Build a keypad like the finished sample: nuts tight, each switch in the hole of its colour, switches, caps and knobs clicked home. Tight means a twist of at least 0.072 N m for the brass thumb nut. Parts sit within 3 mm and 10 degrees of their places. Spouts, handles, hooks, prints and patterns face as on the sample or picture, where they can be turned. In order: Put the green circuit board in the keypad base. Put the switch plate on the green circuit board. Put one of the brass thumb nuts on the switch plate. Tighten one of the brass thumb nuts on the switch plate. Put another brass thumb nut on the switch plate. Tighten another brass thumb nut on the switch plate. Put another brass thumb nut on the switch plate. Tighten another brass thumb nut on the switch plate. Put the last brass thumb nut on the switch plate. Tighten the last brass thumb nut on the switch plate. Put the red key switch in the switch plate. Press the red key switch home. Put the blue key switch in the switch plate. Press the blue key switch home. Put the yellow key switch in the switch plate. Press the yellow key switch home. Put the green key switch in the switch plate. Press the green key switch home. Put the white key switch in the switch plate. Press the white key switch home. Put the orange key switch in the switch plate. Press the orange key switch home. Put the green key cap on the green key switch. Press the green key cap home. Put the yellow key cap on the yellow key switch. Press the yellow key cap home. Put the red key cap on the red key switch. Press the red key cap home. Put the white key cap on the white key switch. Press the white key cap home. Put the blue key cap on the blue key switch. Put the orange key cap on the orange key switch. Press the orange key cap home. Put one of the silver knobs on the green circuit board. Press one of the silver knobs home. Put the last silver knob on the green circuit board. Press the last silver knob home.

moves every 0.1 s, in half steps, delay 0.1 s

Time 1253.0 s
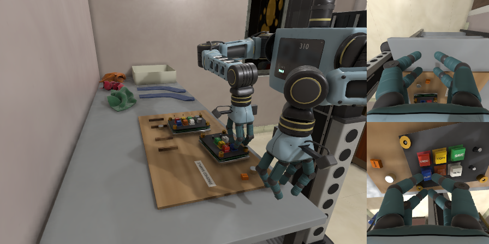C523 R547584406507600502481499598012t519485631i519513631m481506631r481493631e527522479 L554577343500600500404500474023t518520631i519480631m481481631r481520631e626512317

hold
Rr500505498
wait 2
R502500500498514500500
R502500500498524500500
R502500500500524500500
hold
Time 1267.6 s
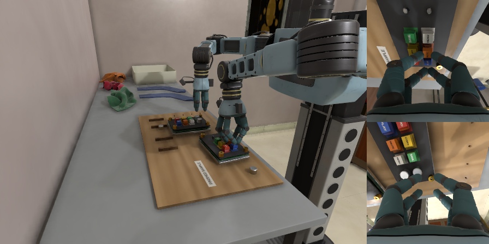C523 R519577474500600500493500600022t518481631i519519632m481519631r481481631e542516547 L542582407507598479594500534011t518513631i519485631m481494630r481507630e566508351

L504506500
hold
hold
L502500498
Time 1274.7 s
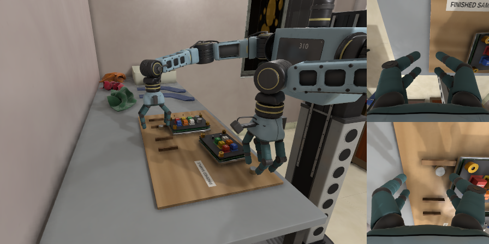C523 R471587453502600493595500530080t518452631i519548631m481549631r481452631e525523510 L549576364500600500473500596028t518522631i519478631m481478631r481522631e610510319

hold
R502510502
R500518504
R500524504
R500522504
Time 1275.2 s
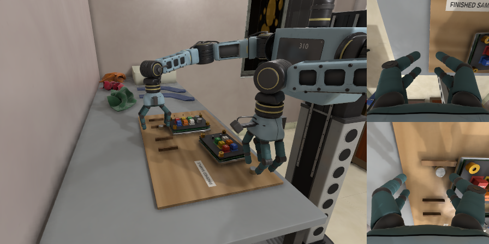C523 R471589453502600493595500530080t518452631i519548631m481549631r481452631e525524510 L549576364500600500473500596028t518522631i519478631m481478631r481522631e610510319

R502518502
R502514502
R502510500
hold
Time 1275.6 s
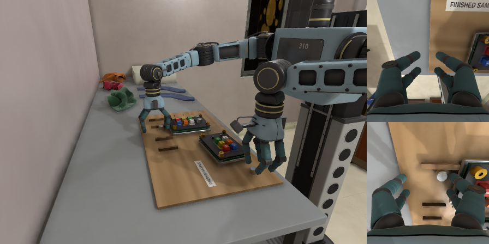C523 R471592453502600493595500530080t518452631i519548631m481549631r481452631e525525509 L549576364500600500473500596028t518522631i519478631m481478631r481522631e610510319

hold
R502498502
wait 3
Rt500505500i500494500m500494500r500505500
Rt500511500i500488500m500487500r500511500
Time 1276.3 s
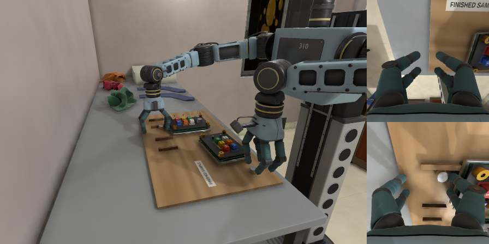C523 R471592453502600493595500530080t518452631i519548631m481548631r481452631e525525509 L549576364500600500473500596028t518522631i519478631m481478631r481522631e610510319

Rt500511500i500488500r500511500
Rt500511500i500488500m500488500r500511500
Rt500512500i500488500m500488500r500511500
Rt500512500i500488500m500488500r500512500
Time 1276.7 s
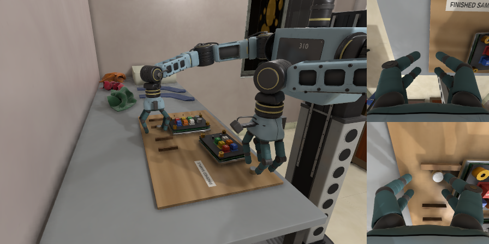C523 R471592453502600493595500530053t518465631i519535631m481535631r481464631e525525509 L549576364500600500473500596028t518522631i519478631m481478631r481522631e610510319

R504500502t500511500i500489500m500489500r500512500
R506500504t500510498i500485497m500486497r500515497
R508498505t500503500i500496500m500496500r500505500
R510498505t500511496i500484495m500485495r500516495
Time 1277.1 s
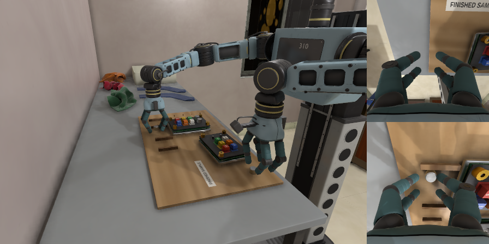C523 R471593453502600493595500530025t518479631i519520630m481521630r481479630e525525510 L549576364500600500473500596028t518522631i519478631m481478631r481522631e610510319

R510498503t500498500i500503501m500502501r500498501
R510498503
R508500503t500495502i500506502
R508500503t500498501i500503501m500504501
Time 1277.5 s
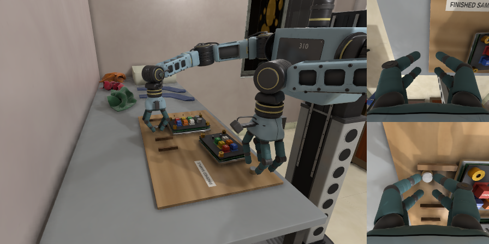C523 R473592454502600493595500530026t518478630i519521631m481519630r481480631e525525511 L549576364500600500473500596028t518522631i519478631m481478631r481522631e610510319

R508500503
R510498503
R510498503t500501500
R510498503
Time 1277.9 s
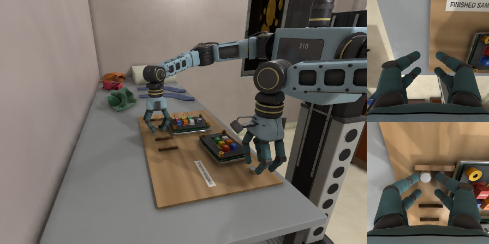C523 R474593454502600493595500530029t518477631i519522631m481522631r481478631e525525513 L549576364500600500473500596028t518522631i519478631m481478631r481522631e610510319

hold
hold
hold
hold
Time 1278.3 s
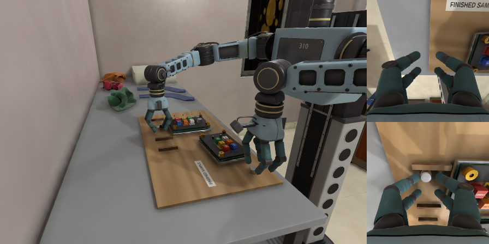C523 R475592454502600493595500530028t518478631i519522631m481522631r481478631e526525513 L549576364500600500473500596028t518522631i519478631m481478631r481522631e610510319

R498498502
R494498502
hold
hold
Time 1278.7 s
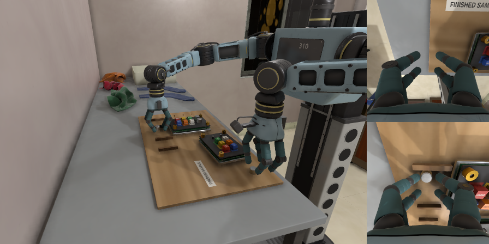C523 R474592455502600493595500530028t518478631i519522631m481522631r481478631e525525513 L549576364500600500473500596028t518522631i519478631m481478631r481522631e610510319

hold
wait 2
Rt500505500i500494500m500496500r500505500
hold
Rt500505500m500496500r500505500
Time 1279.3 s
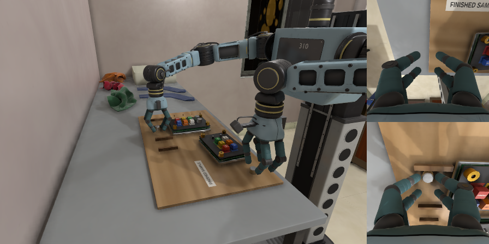C523 R474592455502600493595500530021t518481631i519519631m481520631r481481631e525525513 L549576364500600500473500596028t518522631i519478631m481478631r481522631e610510319

Rt500506500i500494500m500496500r500505500
Rt500501500i500499500m500496501r500505500
Rm500496500r500505500
Rm500495500r500505500
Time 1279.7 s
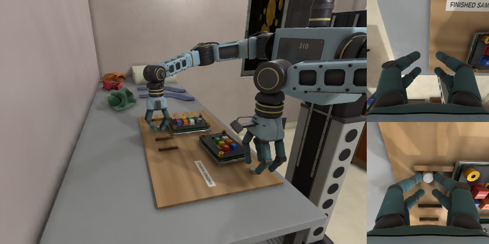C523 R474592455502600493595500530019t518483632i519518632m481515631r481487631e525525513 L549576364500600500473500596028t518522631i519478631m481478631r481522631e610510319

Ri500499499m500495500r500505500
Rm500495500r500505500
Rm500495500r500505500
Rm500495500r500505500
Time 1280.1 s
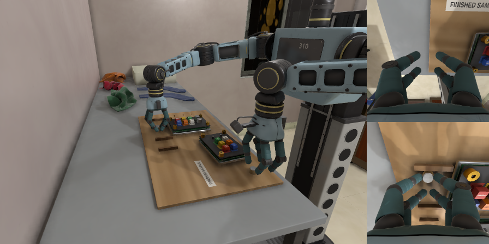C523 R474592454502600493595500530020t518482632i519519631m481510631r481492631e525525513 L549576364500600500473500596028t518522631i519478631m481478631r481522631e610510319

Rm500495500
Rt500504499i500495499m500497499r500503499
Rt500507498i500490497m500493496r500508496
Rt500508497i500488496m500491495r500510495
Rt500508497i500488496m500491495r500510495
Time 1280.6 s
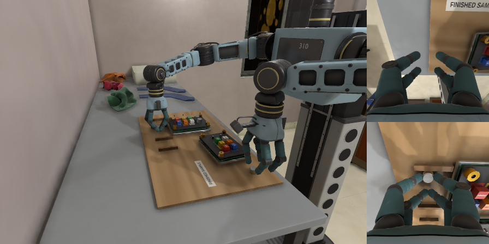C523 R474592455502600493595500530017t518484631i519517631m481507631r481495631e525525513 L549576364500600500473500596028t518522631i519478631m481478631r481522631e610510319

Rm500491496
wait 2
R504484500500492500500
R510468499500480500500
R524450494500460500500
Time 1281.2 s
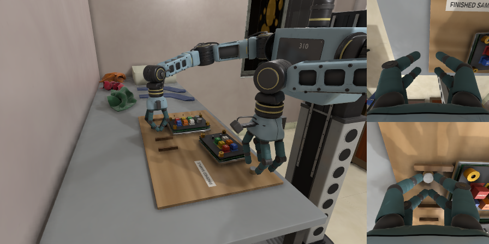C523 R474591454502600493595500532017t518484631i519518631m481507631r481495631e525524513 L549576364500600500473500596028t518522631i519478631m481478631r481522631e610510319

R541442489500438500500
R563442479500420500500
R582450472500406500500
R594462467500400498500
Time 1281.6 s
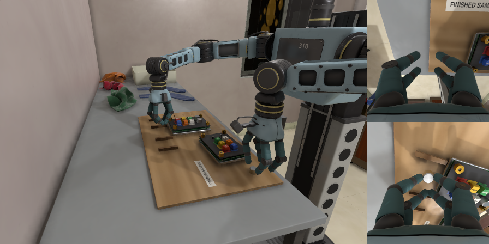C523 R481582452504600495577501563017t518484631i519518631m481507631r481495631e526520516 L549576364501600500473500596028t518522631i519478631m481478631r481522631e610510319

R600474465500396498500e500486504
R600484463500396498500e498488494
R600490463500394498500 Le496490502
R598494465500396498500
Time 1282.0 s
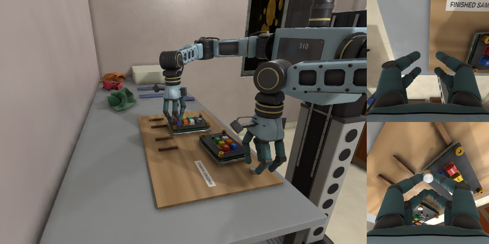C523 R497578446506600498529500596017t518484631i519518631m481507631r481495631e526518516 L549576364501600500473500596028t518522631i519478631m481478631r481522631e610510319

R596496465500396498500
R594498465500396498500
R592500463500396498500
R587502462500396498500
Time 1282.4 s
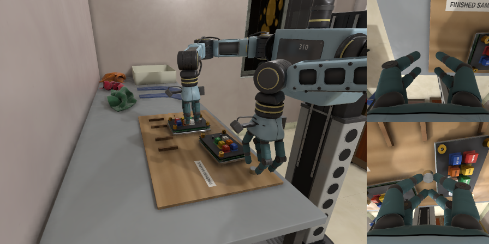C523 R512578440506600502470500595017t518484631i519518631m481507631r481495631e525518513 L549576364500600500473500596028t518522631i519478631m481478631r481522631e610509319

R584504464500400500500
R574506467500410500500
R564506471500422500500e497498458
R548510476500438498500e498496468 Le498500500
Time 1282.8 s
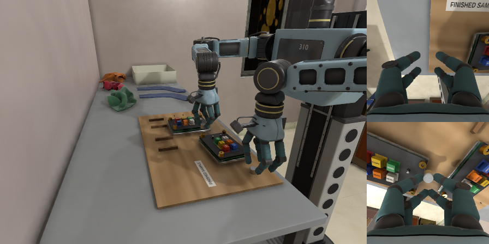C523 R525578433504600506424499565017t518484631i519518631m481507631r481495631e524519506 L549576364500600500473500596028t518522631i519478631m481478631r481522631e610509319

R535512483500454498500e498500478
R521512490500474498500
R510508497
hold
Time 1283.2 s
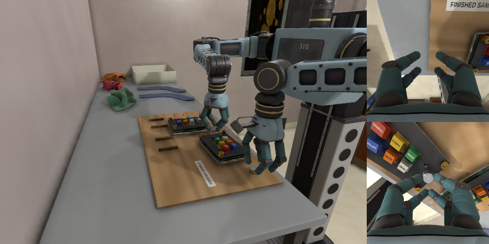C523 R531580430503600507410500543017t518484631i519518631m481507631r481495631e524519503 L549576364500600501473500596028t518522631i519478631m481478631r481522631e610509319

hold
R502500502498500500500
hold
hold
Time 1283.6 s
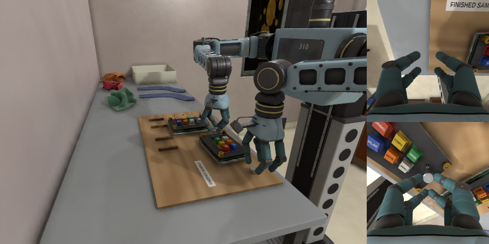C523 R531581430503600506410500543017t518484631i519518631m481507631r481495631e524519503 L549576364500600500473500596028t518522631i519478631m481478631r481522631e610509319

hold
hold
hold
R500500504
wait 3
R498500494
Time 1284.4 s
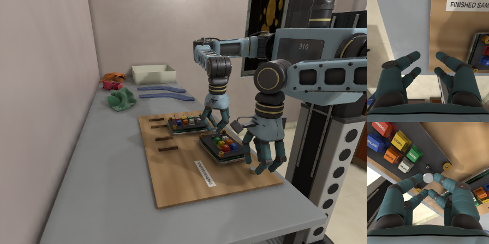C523 R531581430503600506410500543017t518484631i519518631m481507631r481495631e524519503 L549576364500600500473500596028t518522631i519478631m481478631r481522631e610509319

R495502486
R495504484
R495504488
R498504494
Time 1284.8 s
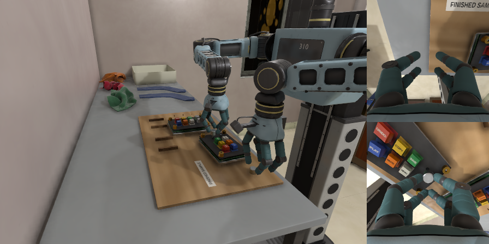C523 R530582428503600506410500543017t518484631i519518631m481507631r481495631e524520501 L549576364500600500473500596028t518522631i519478631m481478631r481522631e610509319

R500504498
hold
hold
hold
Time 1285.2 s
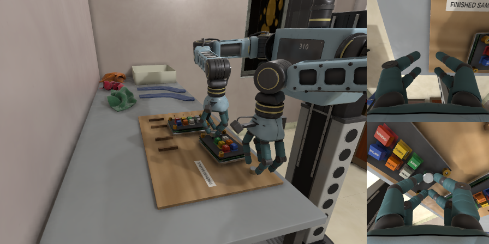C523 R530582427503600506410500543017t518484631i519518631m481507631r481495631e524520500 L549576364500600500473500596028t518522631i519478631m481478631r481522631e610509319

hold
R502500502t500506498i500487495
R502502502
R502506500
R502508500
R502510502
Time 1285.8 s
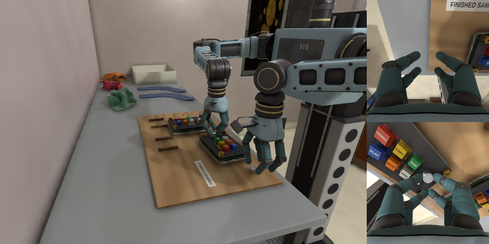C523 R530583427503600506410500543017t518484631i519517631m481507631r481495631e524520500 L549576364500600500473500596028t518522631i519478631m481478631r481522631e610509319

R502510502
hold
hold
hold
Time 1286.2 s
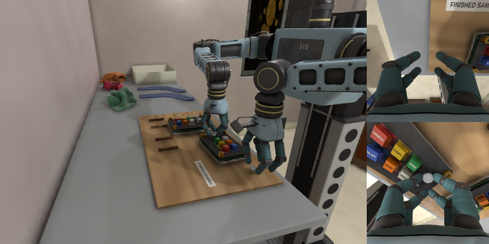C523 R530584427503600506410500543017t518484631i519517631m481507631r481495631e524521500 L549576364500600500473500596028t518522631i519478631m481478631r481522631e610509319

Rt500505499i500491497m500493497r500507497
Rt500502500i500497499m500498499r500502499
Rt500499500i500501500m500501500r500499500
Rt500497500i500503500m500503500r500497500
Rt500495500i500505500m500505500r500495500
Rt500491500i500508500m500513500r500485500
Rt500496500i500505500r500486500
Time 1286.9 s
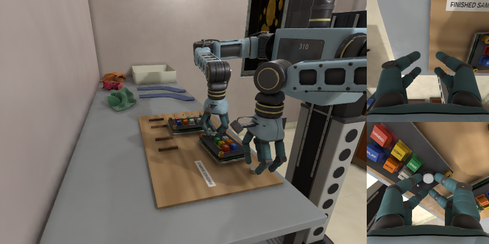C523 R530584427503600506410500543025t518480631i519521631m481511631r481491631e524521500 L549576364500600500473500596028t518522631i519478631m481478631r481522631e610509319

Rt500499500i500499500m500509500
Ri500497500
hold
Ri500499500r500499500
